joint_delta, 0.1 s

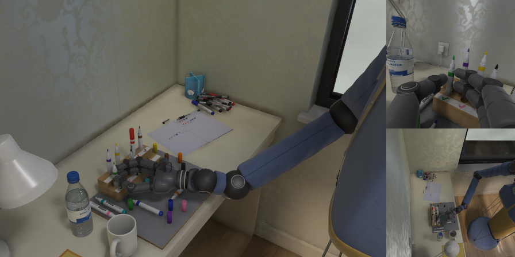R joints 17 35 -65 96 37 -8 120, 790 -74 97, 93 36 -5, 36 -93 7, 12, tips 0 -18 176, 15 17 178, -15 17 178. Torso joints 863. Base. Camera 151 670 922, 39 -74 -56, -87 -48 3

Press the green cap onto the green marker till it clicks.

R532556473554426446448501t500499500i500500500m500500500 B500500500
